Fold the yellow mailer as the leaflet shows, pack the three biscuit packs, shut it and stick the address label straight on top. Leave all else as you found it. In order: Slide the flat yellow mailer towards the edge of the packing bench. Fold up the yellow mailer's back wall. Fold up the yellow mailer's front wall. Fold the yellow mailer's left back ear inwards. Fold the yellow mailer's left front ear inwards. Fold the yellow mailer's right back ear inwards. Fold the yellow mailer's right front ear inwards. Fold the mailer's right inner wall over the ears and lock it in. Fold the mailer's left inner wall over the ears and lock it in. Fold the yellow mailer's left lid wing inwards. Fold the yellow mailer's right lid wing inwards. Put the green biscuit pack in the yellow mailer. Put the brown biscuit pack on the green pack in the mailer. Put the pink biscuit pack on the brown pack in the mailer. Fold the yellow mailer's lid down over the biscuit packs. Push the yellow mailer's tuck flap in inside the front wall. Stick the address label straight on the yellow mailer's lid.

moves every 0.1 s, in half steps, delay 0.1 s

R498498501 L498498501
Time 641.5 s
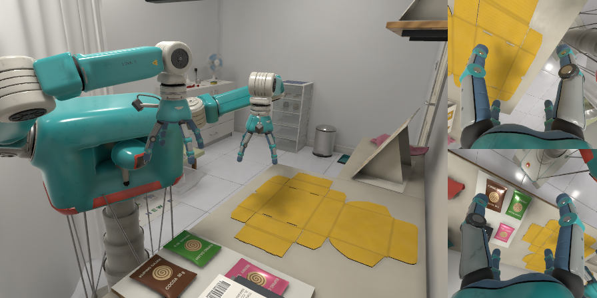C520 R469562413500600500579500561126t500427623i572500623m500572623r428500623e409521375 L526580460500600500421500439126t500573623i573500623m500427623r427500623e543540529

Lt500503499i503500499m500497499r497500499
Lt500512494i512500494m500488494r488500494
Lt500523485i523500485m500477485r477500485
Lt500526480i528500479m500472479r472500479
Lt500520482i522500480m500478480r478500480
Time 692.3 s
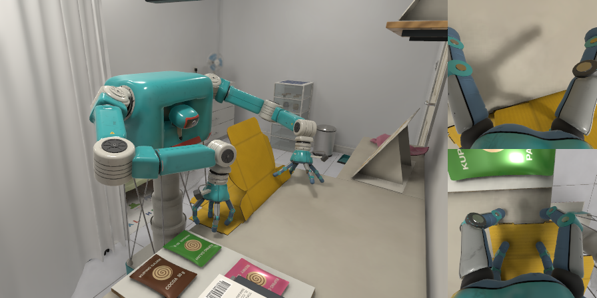C520 R492627435489598485483513598076t500456623i544500623m500545623r456500623e432568411 L576626503492593464524467409126t500598606i599500606m500395599r396500600e556575589

L528506517486462504500m500499495r501500498
L528508520489460502500m500499495r504500503
L525510520494460502500m500499495r504500504
Rm500506502 L525512520496458501500m500499495r503500503
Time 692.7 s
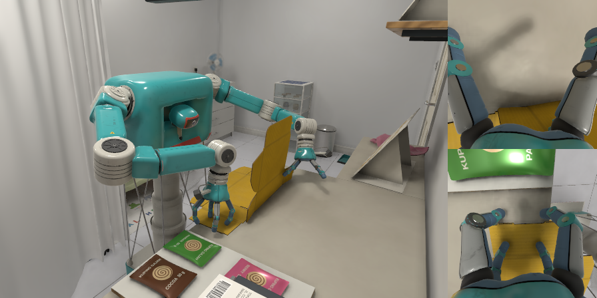C520 R492627435489598485483513598076t500456623i544500623m500545623r456500623e432568411 L582624506500590457548462421126t500598606i599500606m500395599r399500604e556576595

L523510521492460503500m500499495
L520506520494464502500m500499495
L513498508513484498500m500499495
L508488502536502496500m500499495
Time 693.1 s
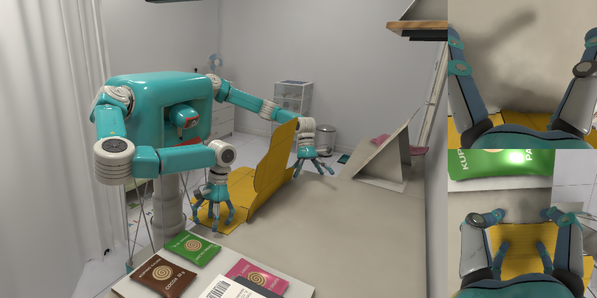C520 R492627435489598485483513598076t500456623i544500623m500545623r456500623e432568411 L587624510509590458566463435126t500598606i599500606m500395599r404500609e556577600

L522476512543510493500m500501499
R496518501 L540476531542510494500m500505505
R496504501 L554480549537510495500m500506506
R496488501 L560480559534510494500
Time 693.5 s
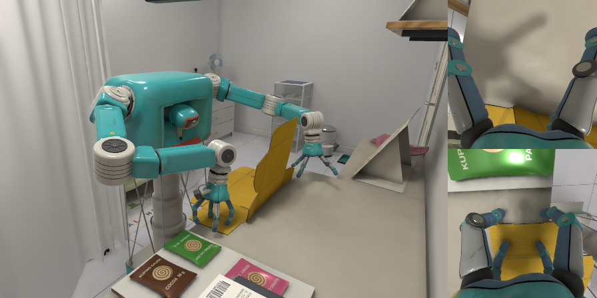C520 R492627435489598485483513598076t500456623i544500623m500545624r455500623e432568411 L593620515511598486560482422126t500598606i599500606m500399604r404500609e558568589

R496472501 L564478565534508494500
R498462501m500501499r501500499 L558480562532506494500
R498474501m500496498r504500499 L531488537519504497500
Rm500495498 L509494511
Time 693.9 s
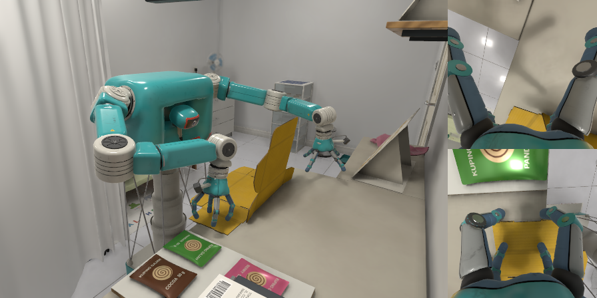C520 R491622435488598483483515598080t500456623i544500623m500549625r452500624e433566410 L606616528514599508556499417126t500598606i599500606m500404609r404500609e559561585

Rm500496499 L500498500502500499500
L498498501
R504496509502500499500 L491496508501498497500
R525494541507498496500 L465492530502488496500
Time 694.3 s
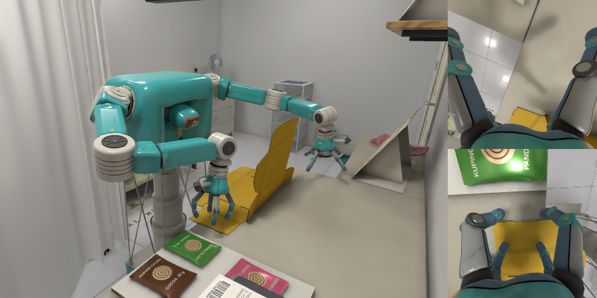C520 R491621435488598483483515598076t500456623i544500623m500545623r455500623e433565410 L606616528514598510555500417126t500598606i599500606m500404609r404500609e559560584

R546490573513496491500 L438488555506480494500
R555488588517496489500 L427486567507476493500e503508584
R554488586516496487500 L425486568507474493500
R555490584514496488500 L424486567507474493500
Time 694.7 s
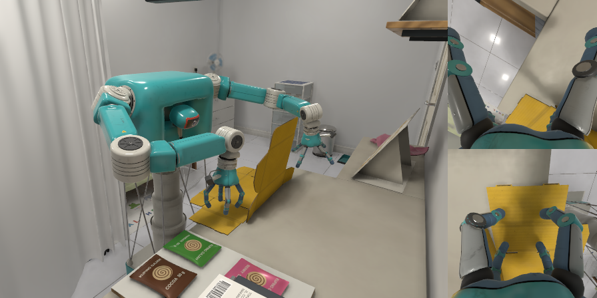C520 R501620451494600493482506598076t500456623i544500623m500545623r455500623e441568414 L594614540518597516567500425126t500598606i599500606m500404609r404500609e560561597

R558492584513496491500 L422484563507472493500
R564498583 L416486551508470495500e499474539
R567504580 L412490537508466497500e503456519
R569506576501500497500 L406492524506464498500e505450504
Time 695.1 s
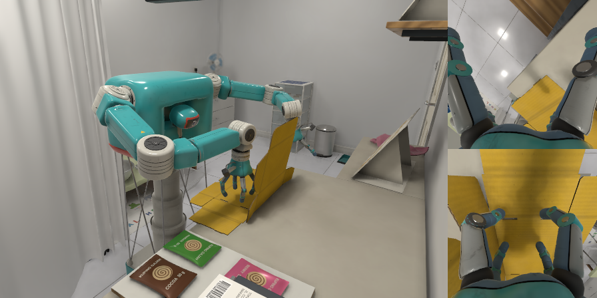C520 R514619468499600500480500598076t500456623i544500623m500545623r455500623e454570424 L577612552519595525581499441126t500598606i599500606m500404609r404500609e560559610

R568506575 L400494515506462498500e506458487
R563510571 L400492511507460500500e506464480
R556516559 L400492511506460501500e503478476
R539526537 L400492511504460499500e503478476
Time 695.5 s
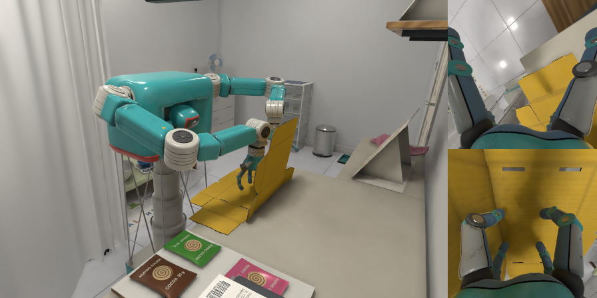C520 R529622484500600500480500598076t500456623i544500623m500545623r455500623e469571440 L556611555512594533594500466126t500598606i599500606m500404609r404500609e561550608

R521536517 L408494510504464499500e502484470
R508536504 L444494506504478499500e502488482
R504528499 Le501498494
R511516495 L498498501
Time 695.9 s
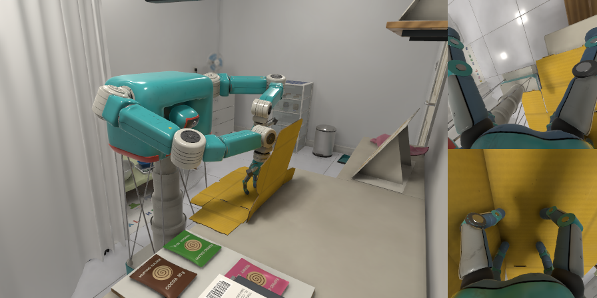C520 R533628487500600500479500598076t500456623i545500623m500545623r456500623e473573448 L541610557506593537599499486126t500598606i599500606m500404609r404500609e561546604

R517514489
R521514484i498500501r498500501
R520514482
R512514485r497500501
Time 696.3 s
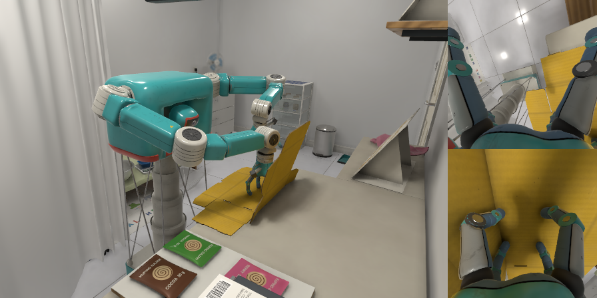C520 R537628486500600501479499598076t500456623i546500622m500545623r457500623e474572449 L541610557506593537599499486126t500598606i599500606m500404609r404500609e561546603

Ri497500501m500499501
Ri496500501r496500501
hold
Ri495500502r495500502
Rr494500501
L503500498
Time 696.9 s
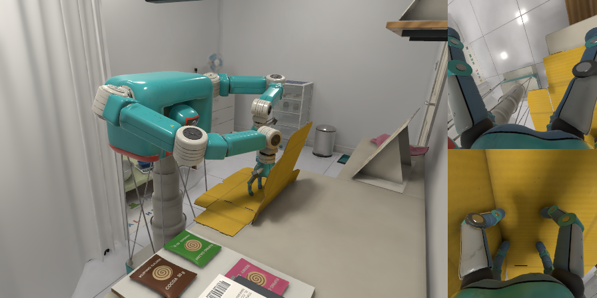C520 R538628486500600501479499598076t500456623i546500623m500545623r458500623e474572450 L541610557506593537599500486126t500598606i599500606m500404609r404500609e561546603

Ri494500501
Rr493500501
hold
Ri493500501r492500501
hold
R498516494i493500500 L478504495498494501500
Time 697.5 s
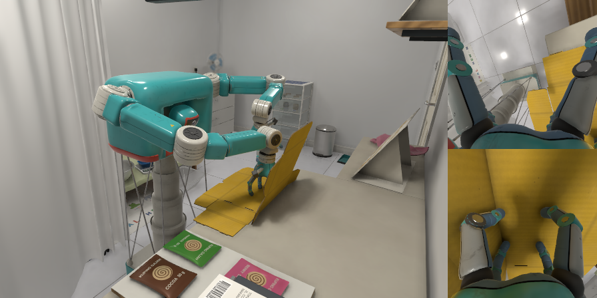C520 R538628486500600501479499598076t500455623i546500623m500545623r458500623e474571450 L541610557506593537599499486126t500598606i599500606m500404609r404500609e561546603

R498516497i492500500r491500501 L438512490496484501500
R498518497 L411518489493478500500
L402520490493478500500
Ri492500500r491500500 L404522489494478502500
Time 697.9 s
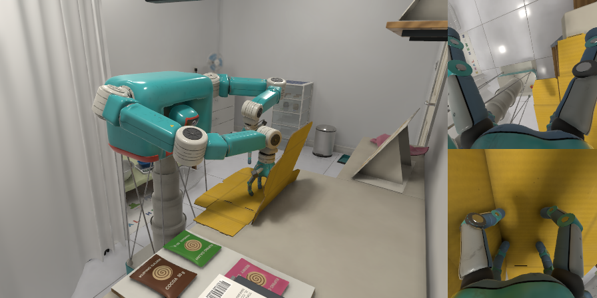C520 R537628486500600500479500598076t500455623i545500623m500545623r457500623e474571450 L527613555502594534600499497126t500598606i599500606m500404609r404500609e562550599

Rm500499499 L406522488494478502500
Rr491500500 L407520489494478502500
Ri492500500 L405520491493476500500
L427532491490482499500
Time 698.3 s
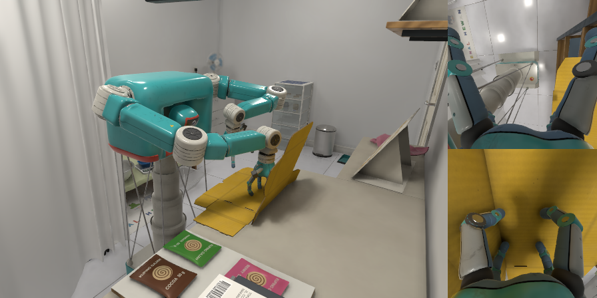C520 R537628486500600500479500598075t500455623i545500623m500544623r455500623e474572450 L506618552497596529599499513126t500598606i599500606m500404609r404500609e560558588

Rm500501501r492500501 L457550493483490499500
L482564495477496498500e493542514
L494568494476498497500e493544526
Ri492500501r493500501 L498570494475500495500e490548533
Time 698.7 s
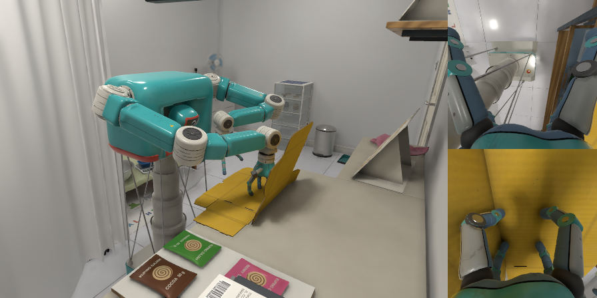C520 R537628486500600500479500598074t500455623i544500623m500543623r455500623e474572450 L497630550497599516598500520126t500598606i599500606m500404609r404500609e557569584

L500570493473500496500e488548537
L511554488481500496500
Rm500502500 L526532481489500498500
L527502482497500499500
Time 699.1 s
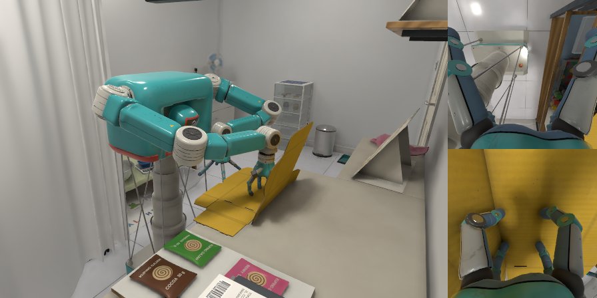C520 R537628486500600500479500598074t500455623i544500623m500543623r455500623e474572450 L499643548500600501598500520126t500598606i599500606m500404609r404500609e555578590

L516474492503500501500
L508458497508500502500
Rr494500501 L503456498511500502500
L505456497511500502500
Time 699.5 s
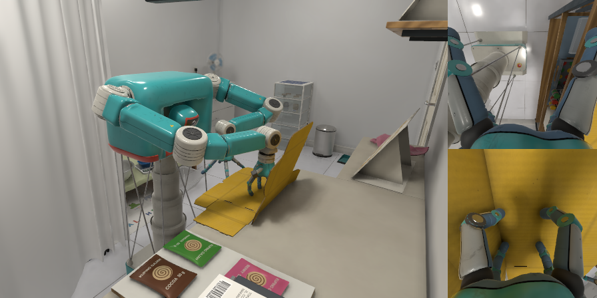C520 R537628486500600500479500598075t500455623i544500623m500544623r455500623e474572450 L502638546499600504598500520126t500598606i599500606m500404609r404500609e557574590

Rm500502501 L507456496514500503500
L510454493517500503500e506460472
L512452490517500503500r495500494
L516448485517498503500r493500492
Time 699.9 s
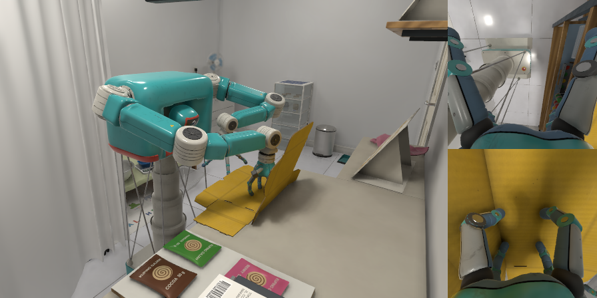C520 R537628485500600500480500598075t500455623i544500623m500544623r455500623e474572450 L502629546497599515598500520126t500598606i599500606m500404609r407500612e558567585

Rr495500501 L521444481518498502500r491500490
L530444476514500503500r489500487
Rr497500501 L541448471506498501500r487500485
Ri496500501 L550464467496496498500r486500483
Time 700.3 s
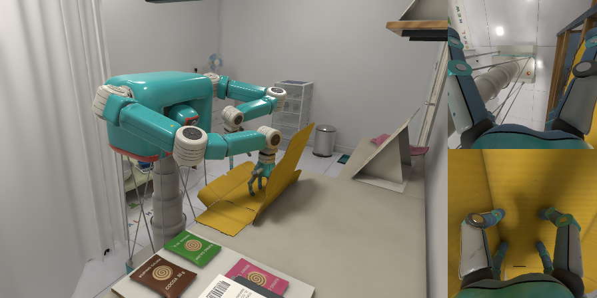C520 R538628485500600500480500598076t500455623i541500623m500544623r452500624e474571450 L506618543494596527598500519126t500598606i599500606m500404609r409500613e559559580

Rr500500501 L555482464488496496500r486500482
R497518502i498500501m500502500r501500501 L557496463486498497500r487500481
Ri499500501 L558506462r488500482
Rr502500500 L555516464r489500483
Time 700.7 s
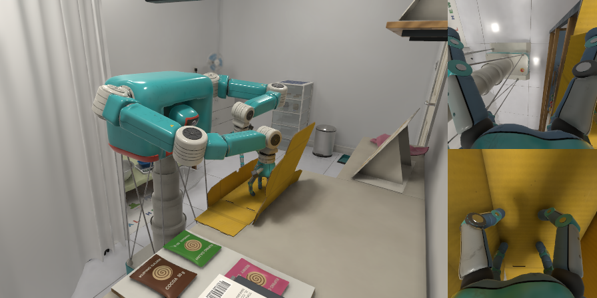C520 R538628485501600500480500598076t500455623i541500623m500545623r452500624e474571450 L517615536495598521598501519126t500598606i599500606m500404609r402500607e560555583

Ri500500501r503500500 L547526469r491500484
Ri501500501r504500500 L537530476r493500487
L528530481r495500489
Ri502500501r505500500 L520522487r496500491
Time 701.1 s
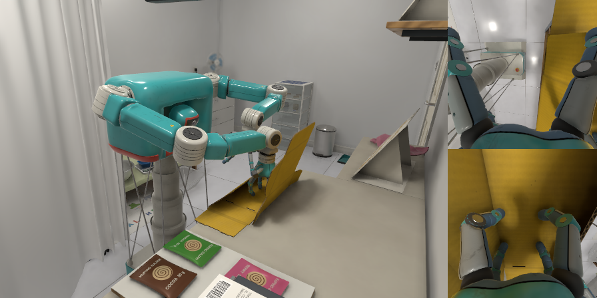C520 R538628485500600500480500598076t500455623i541500623m500545623r452500623e474571450 L525619531495598521598501519126t500598606i599500606m500405609r396500600e560556583

Rr506500500 Lr496500491
Ri503500501r506500500 Lr496500490
Ri504500501r506500500 Lt500498502i496500503m500494494r496500495
Ri505500501r506500500 Lt500490508i485500512m500505504r509500509
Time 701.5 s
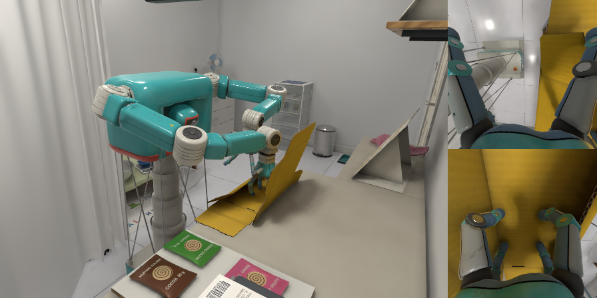C520 R538628485501600500480500598075t500455623i541500623m500544623r453500623e474571450 L526621530496598518598501518126t500598606i599500606m500404609r396500600e560557584

Rr507500500 Lt500482512i472500517m500517512r520500518
Ri506500501 Lt500486509i479500513m500513510r517500515
Lt500489507i488500506m500505503r512500511
Ri507500502r507500500 Lt500493504i503500498m500492494r506500505
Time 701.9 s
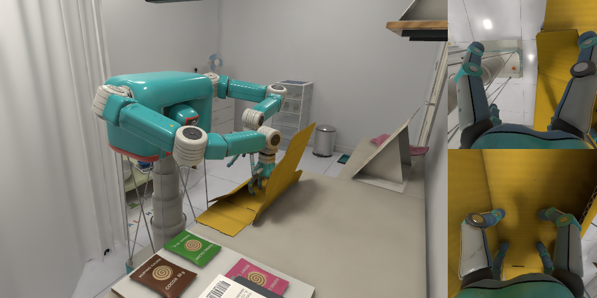C520 R538628485501600500479500598075t500455623i541500623m500544623r454500623e474571450 L527620529497599516599500517126t500593610i576500621m500419620r402500607e560557584

Ri508500502 Lt500497501i511500493m500486489r501500501
Rm500503501 Lt500497502i511500494
Ri509500502
Lt500495504i503500498r503500503
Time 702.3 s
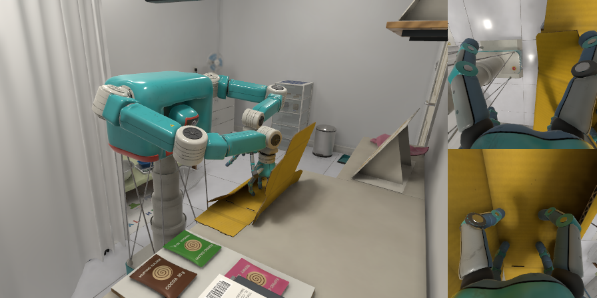C520 R538628485500600500479500598075t500455623i542500623m500544623r457500623e474571450 L527620529497599516599500517126t500594608i584500616m500411614r401500606e560557584

Ri510500501 Lt500496503i503500498m500493494r502500502
Lt500497503i503500498m500493494r501500501
Ri511500501r503500500 Lt500497502i504500497m500493494
Ri512500501r502500500 Lt500498502i504500497m500495495r499500500
Lm500496496
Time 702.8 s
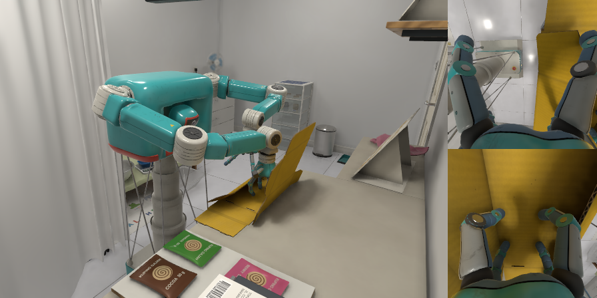C520 R538628485500600500479500598075t500455623i542500623m500544623r458500623e474571450 L526620529497599516598500517126t500594608i588500614m500404609r401500605e560557584

Ri513500501r501500500
Rm500504501 Lt500498501
Ri513500501 Li501500499
Ri514500501r500500501
Rr499500500 Li501500499
